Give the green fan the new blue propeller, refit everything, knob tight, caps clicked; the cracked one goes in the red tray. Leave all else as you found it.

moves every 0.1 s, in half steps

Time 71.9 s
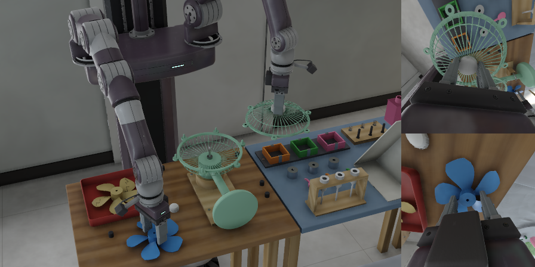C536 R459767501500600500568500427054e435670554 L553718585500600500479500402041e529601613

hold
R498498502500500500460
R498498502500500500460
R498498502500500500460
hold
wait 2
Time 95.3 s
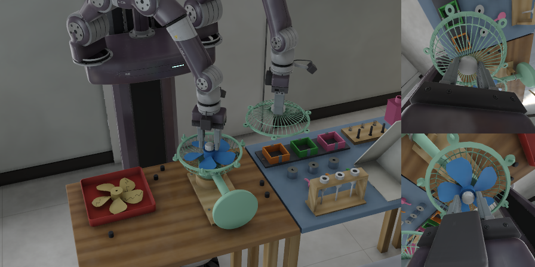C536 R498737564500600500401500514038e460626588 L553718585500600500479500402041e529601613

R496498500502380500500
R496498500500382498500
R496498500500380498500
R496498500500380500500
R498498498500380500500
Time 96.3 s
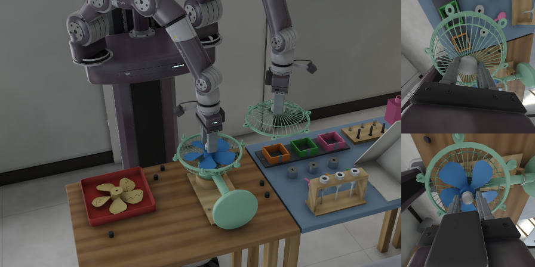C536 R498737563500600500546500411038e460626587 L553718585500600500479500402041e529601613

R498500500500380500500
R500500500500380500500
R500498502500380498500
R500498502500384498500
R498498502500406500500
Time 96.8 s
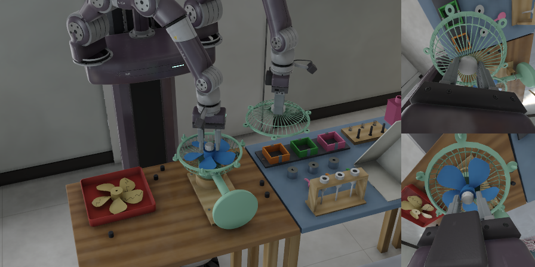C536 R499737563500600500600500497038e460626587 L553718585500600500479500402041e529601613

R498498502500434500500
R498498500500466500500
R498498500
hold
R498498502500500498500
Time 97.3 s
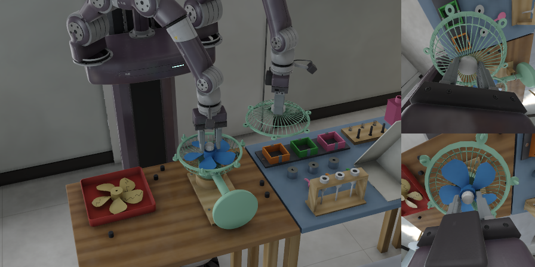C536 R499737563500600500598500519038e460627587 L553718585500600500479500402041e529601613

hold
hold
hold
hold
R498498502500518500462
R496498502500540500500
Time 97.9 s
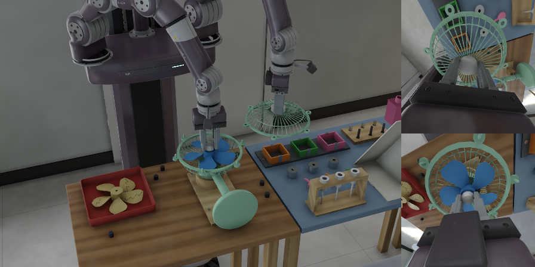C536 R498737563500600500599500510027e460626587 L553718585500600500479500402041e529601613

R498498500498574500500
R498498500498602500500
R498498500500618500500
R498498500500622500500
R498498502500622500500
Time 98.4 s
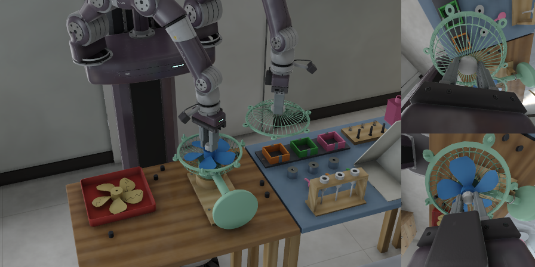C536 R498737563500600500573500432026e460626587 L553717586500600500479500402041e529601613

R498498502500620500500
R498498502500620500500
R498498502500620500500
R498498502498620500500
R498498502498620500500
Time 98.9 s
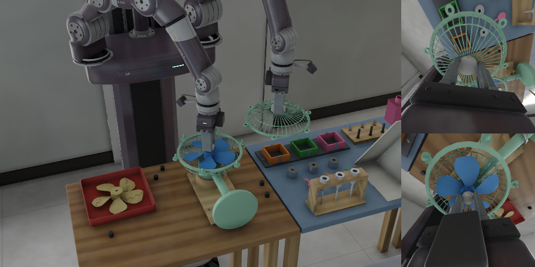C536 R498737563500600500463500407026e460626588 L553718585500600500479500402041e529601613

R498498502500620500500
R498498502500620500500
R498498502498620500500
R500500500498620500500
R500500500500620502500
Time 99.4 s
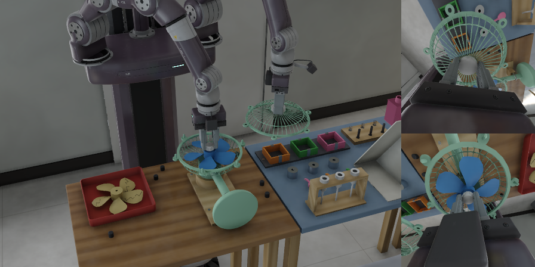C536 R498737564500600500400500491026e460626588 L553717586500600500479500402041e529601613

R500500500500620500500
R500500500500620500500
R500500500500620500500
R498500500498620500500
R498500500498620500500
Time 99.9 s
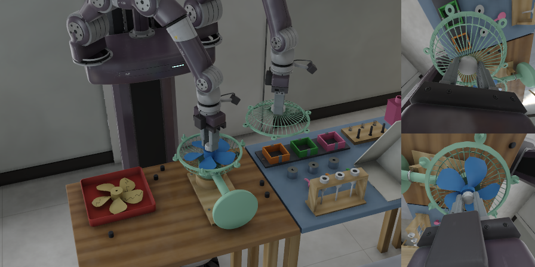C536 R499737564500600500446500584026e460627588 L553718585500600500479500402041e529601613

R498500500500622500500
R498500500500616500500
R498500500498594500500
R498500500500566500500
R498500500500534500500
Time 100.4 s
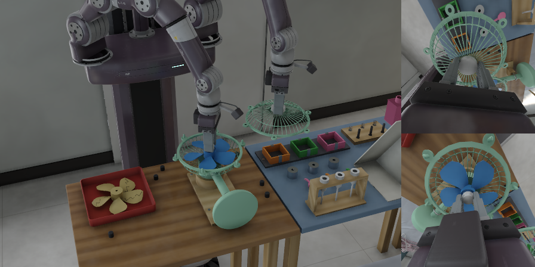C536 R499737563500600500526500597026e460627588 L553718585500600500479500402041e529601613

hold
hold
R498500502500482500512
R498500502500460500500
R498498502500426500500
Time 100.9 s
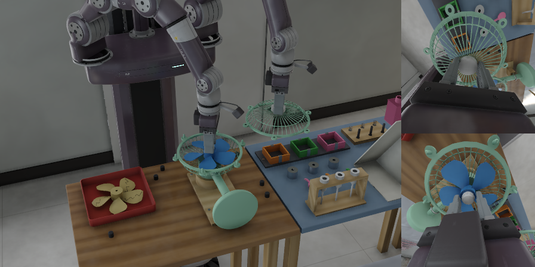C536 R499737563500600500508500600038e460627588 L553718585500600500479500402041e529601613

R498496502500396500500
R496496504500382500500
R496498504500380500500
R496498502500380498500
R496498502500382498500
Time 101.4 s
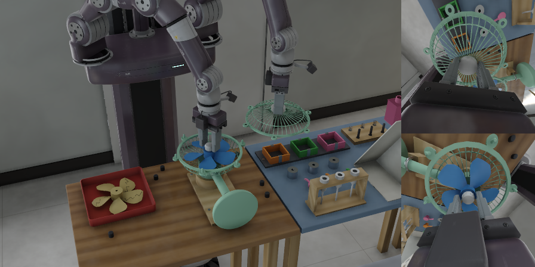C536 R499737564500600500417500555038e460626588 L553718585500600500479500402041e529601613

R496498502500380500500
R496498502500380500500
R496498500500378500500
R496498500500380500500
R496498500500380500500
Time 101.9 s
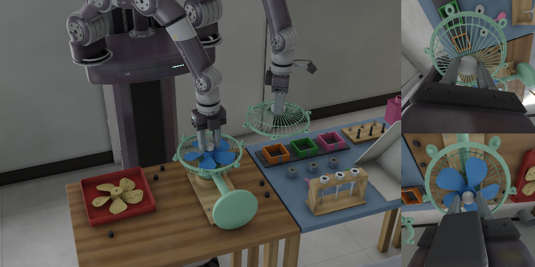C536 R498737564500600500413500451038e460626588 L553718585500600500479500402041e529601613

R496498500500380500500
R496500498500380500500
R498500498500380500500
R498498500500380500500
R498498500500380500500
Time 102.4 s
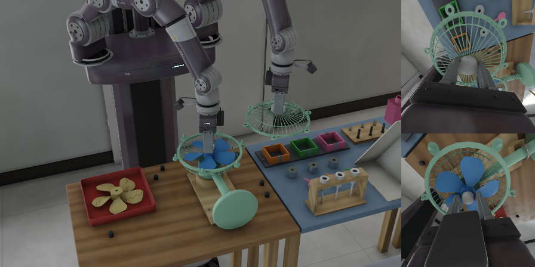C536 R498737563500600500504500400038e460626588 L553718585500600500479500402041e529601613

R498498500500382500500
R500498500500380500500
R500498500500380500500
R500498500500380500500
R498498500500380500500
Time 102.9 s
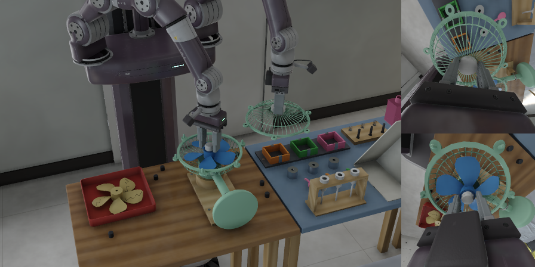C536 R498737563500600500591500458038e460627587 L553718585500600500479500402041e529601613

R498498502500384500500
R498498502500406500500
R500498502500436500500
R500498500500466498500
R498498500
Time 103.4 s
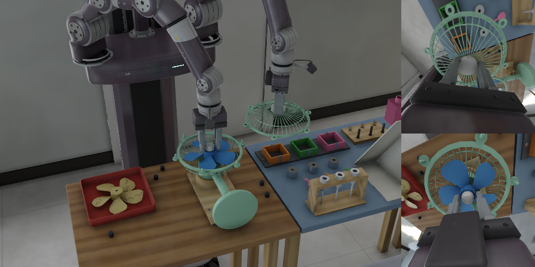C536 R499737563500600500598500519038e460627587 L553718585500600500479500402041e529601613

hold
hold
R498498502
hold
R498498502500510500462
R496498502500526500500
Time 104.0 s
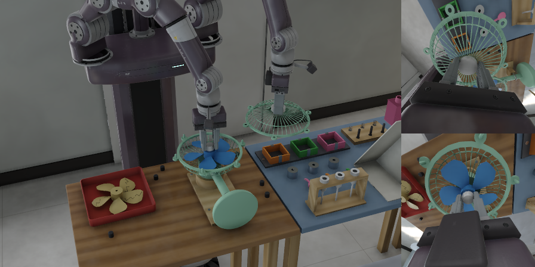C536 R498737563500600500599500514027e460627587 L553718585500600500479500402041e529601613

R498498502500554500500
R498498500500590500500
R498498502500612500500
R496498502498620500500
R498498502498620500500
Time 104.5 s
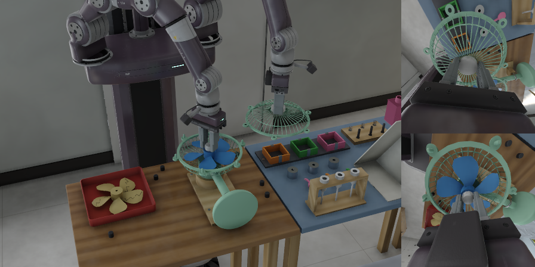C536 R498737563500600500573500432026e460626587 L553718585500600500479500402041e529601613

R498498502500620500500
R498498502500620500500
R498498502500620500500
R498498502500620500500
R498498502500620500500
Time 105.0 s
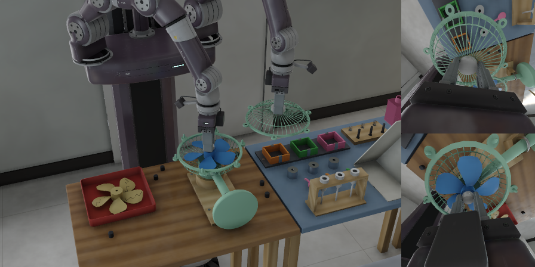C536 R498737563500600500473500404026e460626588 L553718586500600500479500402041e529601613

R498498502500620500500
R500498502498620500500
R500498502498622500500
R500498500498620500500
R500498500498620500500
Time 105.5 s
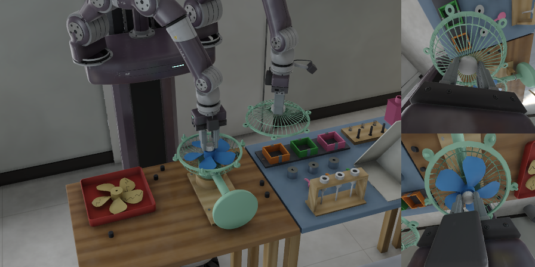C536 R498737564500600500402500480027e460626588 L553718586500600500479500402041e529601613

R500500500498620500500
R500500500498618500500
R498500500498620500500
R498500500500620500500
R498500500500620500500
